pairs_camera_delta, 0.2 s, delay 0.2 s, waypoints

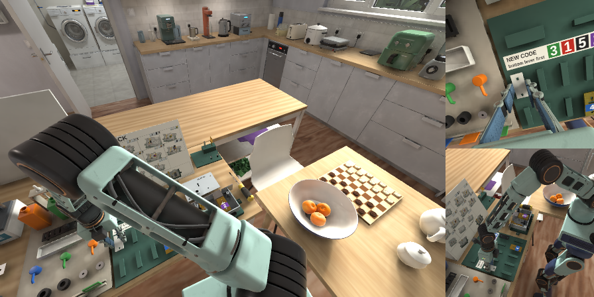R -411 356 691, 0 73 68, 87 -33 36, 31. Base. Camera 771, 0 -73 -69

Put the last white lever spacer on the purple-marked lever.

position x=+0 y=-1 z=+0 rotation rx=+0.1 ry=+0.4 rz=+0.1 grip=-30 | base forward=+0 left=+0 turn_left=+0.0
